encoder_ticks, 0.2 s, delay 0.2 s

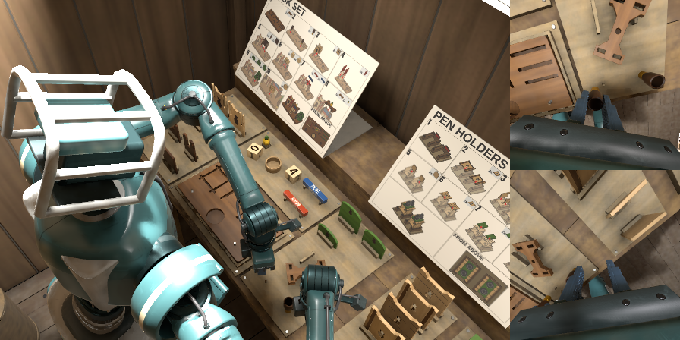R joints 94 97 -103 140 83 -85 -101, 264 -352 91, 1 0 -100, -59 -81 0, 42. L joints 99 -18 -108 90 -81 69 73, 281 -166 66, 0 -1 -100, -54 -84 1, 25. Torso joints 369. Base. Camera -95 -573 1191, 40 45 -80, 74 -67 -1
3117,3154,880,3636,2989,1086,895,42,3173,1844,824,3073,1125,2836,2875,25,369,0,0,2048

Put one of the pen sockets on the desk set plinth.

3081,2981,853,3674,2939,1122,1111,42,3245,2039,792,3305,1117,2791,3225,2,369,0,0,2048
